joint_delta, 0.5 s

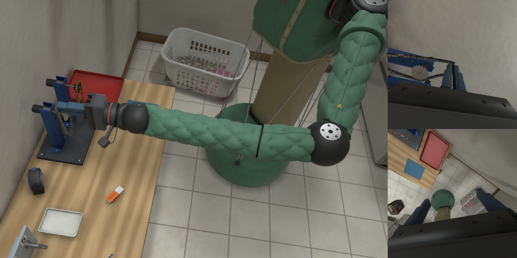R joints 127 64 -107 112 -70 99 -133, 667 -378 444, 0 0 -100, 0 -100 0, 110. L joints 83 30 -94 84 -45 -14 -137, 1029 -41 264, 73 -69 0, 3 3 100, 4. Torso joints 668. Camera 1206 612 1032, -45 -41 -79, -78 62 12

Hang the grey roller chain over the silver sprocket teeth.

R500501500500500500500500 L346484712445418644598496
